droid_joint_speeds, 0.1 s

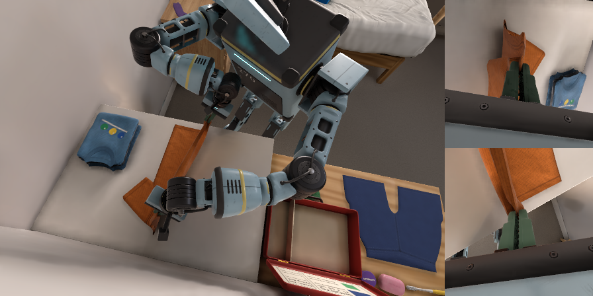R joints 121 10 -100 131 81 -100 98, 323 -53 131, 29 -23 -93, 34 -88 32, 3. L joints 118 25 -87 65 91 -69 63, 696 128 204, 33 -30 -90, 32 -86 40, 4. Torso joints 419. Base. Camera 670 333 915, -34 -28 -90, -71 70 5

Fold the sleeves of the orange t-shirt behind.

[-0.16, 0.00, 0.13, -0.03, -0.06, -0.18, -0.04, 1.00, 0.01, 0.03, 0.01, 0.03, 0.00, 0.00, 0.01, 1.00, -0.008, 0.000, 0.000, 0.00]
